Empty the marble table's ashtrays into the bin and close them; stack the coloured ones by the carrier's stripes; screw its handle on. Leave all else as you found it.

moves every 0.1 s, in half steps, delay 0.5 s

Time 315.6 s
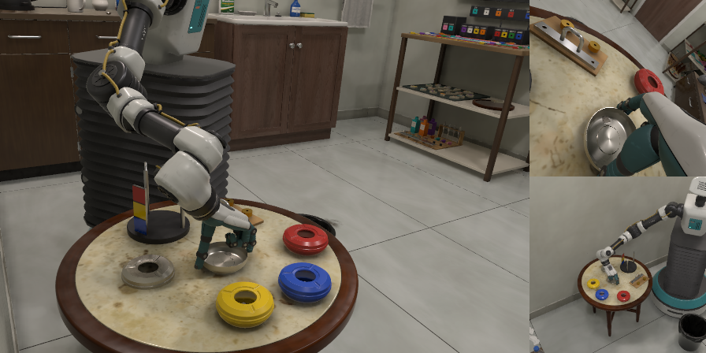C523 R481624450501600501577498564096t515488623i524604625m506606626r490540563l478539558e419553493

hold
hold
hold
Rm500499500
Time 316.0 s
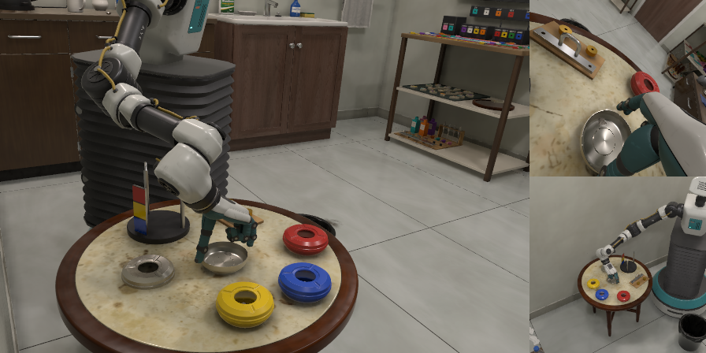C523 R481620450501600501576499564096t515488623i524604625m506606626r490540565l478540559e417551492

Ri498502499m500486500
Ri495502499m499459489
Ri493502499m499444466
Ri494502499m500454452
Rm501477461
hold
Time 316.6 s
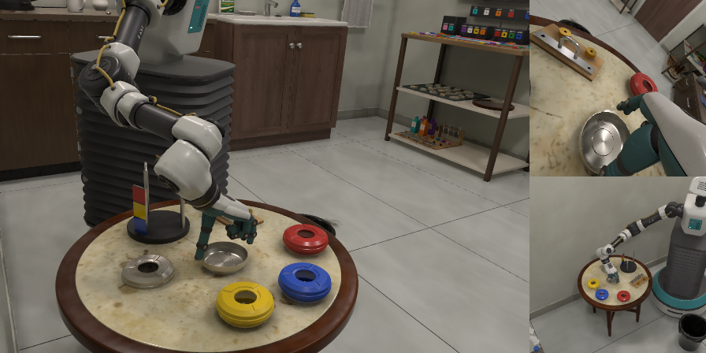C523 R481619450501600501576499564096t515488623i524604625m506606626r490540566l478540559e416550492

Rm501499493
hold
R498496502500502500500t500515501i500490501
R498494504498508500500t500516501i500489501
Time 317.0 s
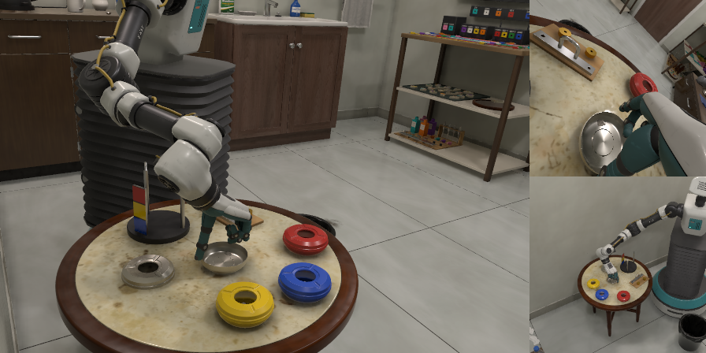C523 R481619450501600501577499564075t515488623i517605624m505550595r490540566l478540559e416550492

R498494506496514500500t500515501i500487501
R498494508496516498500t500512500i500487500
R498492506496516498500t500514500i500486500
R500492508498516500500t500513500i500487500
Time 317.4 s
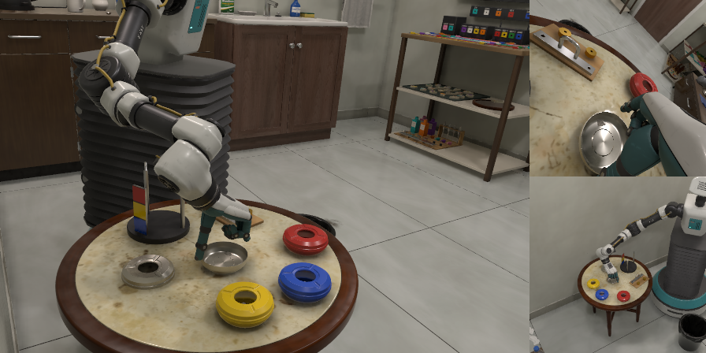C523 R481619450501600501577498564072t515488623i515606624m506544575r490540566l478540559e416550492

R500494508498516500500t500511500i500487500
R500496508496514500500t500509500i500488500
R498494506496514498500t500508500i500489500
R498492506496516498500t500509500
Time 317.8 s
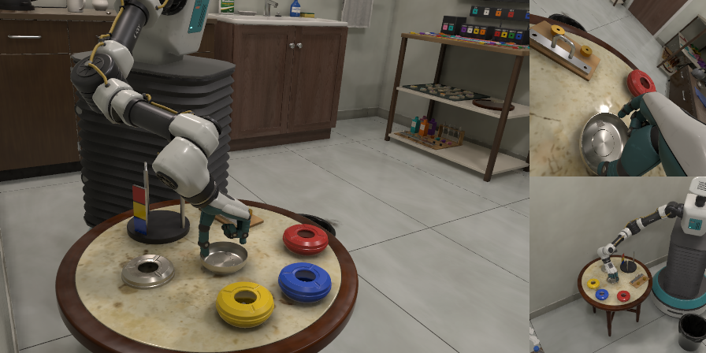C523 R481619451501600499581499558047t515505624i516590625m506544574r490540566l478540559e411549492

R498494508498516500500t500503500i499496500
R500494508498516500500t500504500i500496500
R500494506496514500500t500502499
R498494506496514500500t500507498i501493498m500500498r500500499l501500499
